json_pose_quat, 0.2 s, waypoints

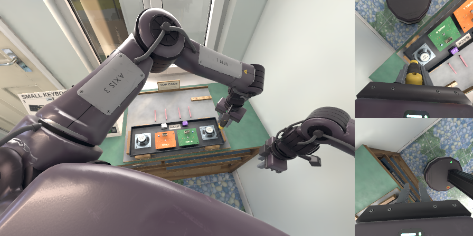R 403 -231 177, 0 1 -100, -100 0 0, 25. L 526 -49 196, 0 0 -100, 29 96 0, 31. Base. Head 22 55. Camera 122 25 733, 53 21 -82, 37 -93 0
{"right": {"position": [0.403, -0.231, 0.177], "rotation": [0.004, -0.707, 0.707, 0.001], "gripper": 0.025}, "left": {"position": [0.526, -0.049, 0.196], "rotation": [0.001, -0.145, -0.989, 0.001], "gripper": 0.031}, "base": [0.000, 0.000, 0.000], "head": [0.382, 0.960]}

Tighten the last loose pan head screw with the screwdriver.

{"left": {"position": [0.528, -0.048, 0.194], "rotation": [0.001, -0.374, -0.927, -0.001], "gripper": 0.000}}
